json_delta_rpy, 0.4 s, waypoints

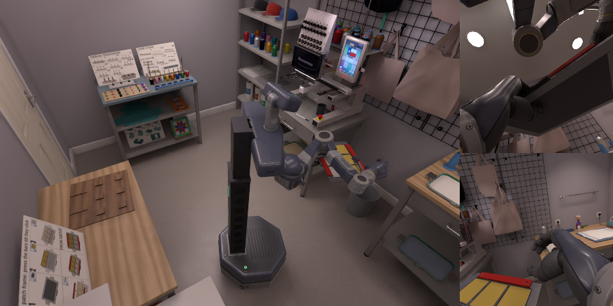R 528 -165 334, 36 79 -50, 89 -12 45, 32, tips 15 23 124, 24 71 125, 6 70 125, -10 40 66, -22 39 60. L 405 40 204, 99 0 17, 17 -1 -99, 1, tips 15 -36 125, 21 -52 125, 4 -52 124, -12 -53 122, -27 -60 109. Base. Camera -273 -1016 1203, 8 75 -65, 99 -10 0

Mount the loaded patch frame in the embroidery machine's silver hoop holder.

{"right": {"position": {"x": -1.3, "y": 0.3, "z": 0.6}, "rotation": {"roll": 0.0, "pitch": -0.1, "yaw": 0.0}, "thumb": {"thumb_x": 0.1, "thumb_y": 0.0, "thumb_z": 0.0}, "index": {"index_x": 0.0, "index_y": 0.1, "index_z": 0.0}, "middle": {"middle_x": 0.0, "middle_y": 0.1, "middle_z": 0.0}, "ring": {"ring_x": -0.1, "ring_y": 0.0, "ring_z": -0.1}, "little": {"little_x": 0.2, "little_y": 0.0, "little_z": 0.1}}, "left": {"position": {"x": -1.1, "y": 0.4, "z": 1.4}, "rotation": {"roll": -0.3, "pitch": -0.5, "yaw": 0.0}, "grip": 0.00, "thumb": {"thumb_x": 2.9, "thumb_y": -20.1, "thumb_z": -7.3}, "index": {"index_x": -0.5, "index_y": 4.5, "index_z": -1.3}, "middle": {"middle_x": 0.3, "middle_y": 3.0, "middle_z": -1.6}, "ring": {"ring_x": 0.1, "ring_y": 3.9, "ring_z": -2.0}, "little": {"little_x": 0.1, "little_y": 1.3, "little_z": -0.2}}, "base": {"forward": 12.5, "left": 16.7, "turn_left": 8.1}}
